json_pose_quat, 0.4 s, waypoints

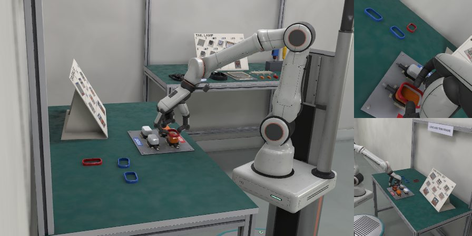R 287 -348 849, -8 5 -100, 89 -45 -9, 21, tips 24 37 155, 24 96 156, 9 64 89, -15 60 80, -31 60 73. Base. Camera 1451 838 1459, -67 -67 -31, -72 70 4
{"arm": {"position": [0.287, -0.348, 0.849], "rotation": [0.041, -0.852, -0.522, 0.022], "gripper": 0.021, "thumb": [0.024, 0.037, 0.155], "index": [0.024, 0.096, 0.156], "middle": [0.009, 0.064, 0.089], "ring": [-0.015, 0.060, 0.080], "little": [-0.031, 0.060, 0.073]}, "base": [0.000, 0.000, 0.000]}

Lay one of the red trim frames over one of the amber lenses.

{"arm": {"position": [0.287, -0.348, 0.829], "rotation": [0.043, -0.853, -0.520, 0.022], "gripper": 0.005, "thumb": [0.025, 0.043, 0.153], "index": [0.024, 0.092, 0.155], "ring": [-0.015, 0.061, 0.079], "little": [-0.030, 0.059, 0.073]}}
